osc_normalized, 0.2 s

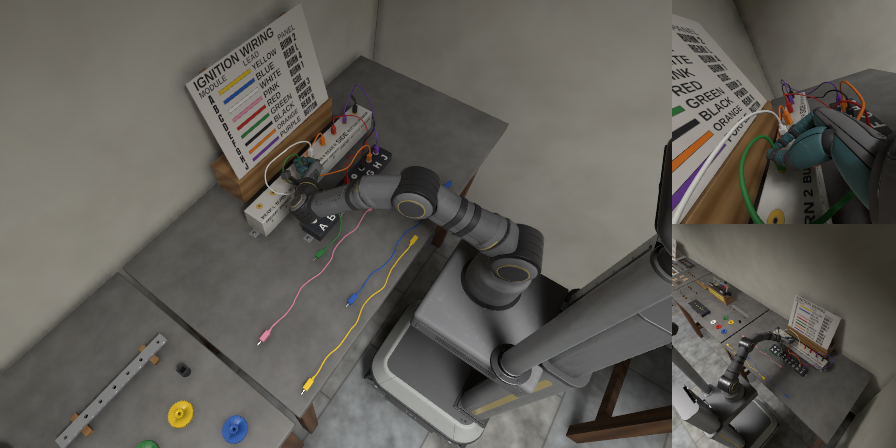R 672 -2 966, 88 -25 -39, -26 -97 3, 0, tips 18 31 104, 16 45 106, 5 38 53. Base. Camera 136 560 1873, 31 -43 -85, -81 -59 1

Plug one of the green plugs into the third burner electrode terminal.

[0.014, -0.001, 0.068, 0.000, 0.000, 0.000, 1.00, 0.000, 0.000, 0.000, 0.000, 0.000, 0.000, 0.000, 0.000, 0.000, 0.000, 0.000, 0.000]
